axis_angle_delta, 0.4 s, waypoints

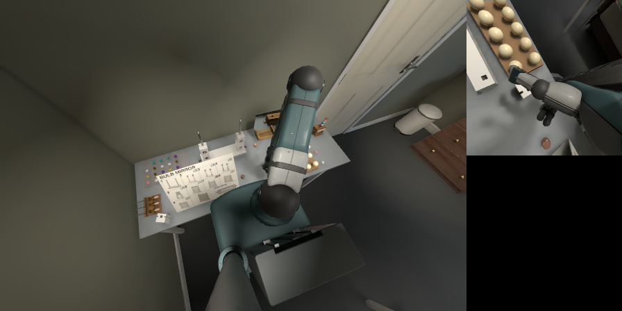R 325 -154 130, 55 21 -81, -77 -26 -59, 0, tips 107 39 68, 20 40 112, 5 40 110. Base. Head -18 62. Camera 1 153 1028, 45 -14 -88, -31 -95 0

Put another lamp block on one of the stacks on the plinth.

position: -0.5 -2.4 -1.0; rotation: -0.06 -0.07 -1.00 16.0; gripper: 0.0; thumb: 0.0 0.0 0.0; index: 0.0 0.0 0.0; middle: 0.0 0.0 0.0
base: 0.0 0.0 0.0
